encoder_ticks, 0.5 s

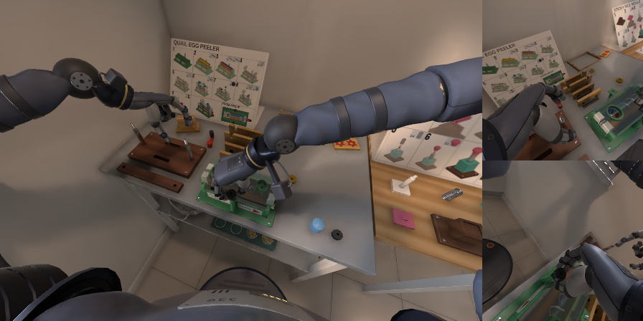R joints 109 21 -115 121 104 -29 -11, 340 57 116, 1 0 -100, -17 99 0, 19, tips 15 29 124, 24 63 125, 6 63 125, -10 42 56, -22 41 51. L joints 104 75 -101 114 108 -48 17, 483 228 193, -17 -39 -91, -91 42 0, 64, tips 15 -7 124, 24 -86 125, 7 -86 126, -10 -40 66, -22 -39 59. Torso joints 689. Base. Head 6 52. Camera 124 9 543, 61 7 -79, 11 -99 0
3291,2291,740,3419,3232,1712,1921,19,15,29,124,24,63,125,6,63,125,-10,42,56,-22,41,51,3227,2898,895,3344,3277,1500,2245,64,15,-7,124,24,-86,125,7,-86,126,-10,-40,66,-22,-39,59,689,0,0,2048,2119,2643

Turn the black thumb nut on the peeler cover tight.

3306,2286,746,3526,2762,1629,2641,4,17,47,118,23,55,122,5,53,121,-10,42,56,-21,41,51,3229,2898,896,3345,3276,1497,2248,65,15,-7,124,23,-86,126,7,-87,126,-10,-41,65,-21,-40,59,687,0,0,2048,2120,2643
